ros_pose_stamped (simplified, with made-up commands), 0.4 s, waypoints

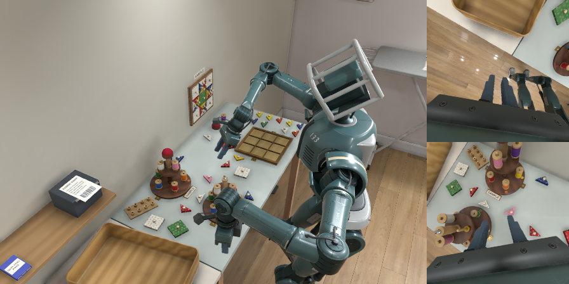R 483 -92 198, 44 17 -88, 37 -93 0, 42. L 390 429 246, 0 0 -100, -9 -100 0, 15. Base. Camera 316 1167 1241, 12 -78 -61, -99 -14 -1
right_pose: {position: {x: 0.4826, y: -0.0922, z: 0.1976}, orientation: {x: -0.952, y: -0.183, z: -0.241, w: 0.045}}
right_gripper: {position: 0.0415}
left_pose: {position: {x: 0.3903, y: 0.4286, z: 0.2464}, orientation: {x: 0.999, y: -0.044, z: 0.001, w: 0.000}}
left_gripper: {position: 0.0154}
base: {forward: 0.0000, left: 0.0000, turn_left: 0.000}

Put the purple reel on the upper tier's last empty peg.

right_pose: {position: {x: 0.4953, y: -0.2407, z: 0.1627}, orientation: {x: -0.963, y: -0.019, z: -0.270, w: 0.001}}
left_pose: {position: {x: 0.3903, y: 0.4285, z: 0.2464}, orientation: {x: 0.999, y: -0.044, z: 0.000, w: 0.000}}
base: {forward: 0.0001, left: 0.0000, turn_left: 0.000}
